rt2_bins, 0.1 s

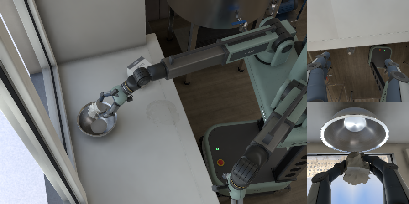R 884 71 1124, 78 23 -58, -28 96 0, 37, tips 0 -31 146, 12 21 147, -12 26 147. L 439 545 1237, 0 0 -100, 0 -100 0, 126, tips 0 75 145, 12 -74 147, -12 -74 147. Camera 764 910 2535, -7 -52 -85, -99 13 0

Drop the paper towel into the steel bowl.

0 131 129 118 128 128 128 210 128 128 128 128 128 128 128 129 129 128 128 128 128 128 128 0 128 128 128 128 128 128 128 128 128
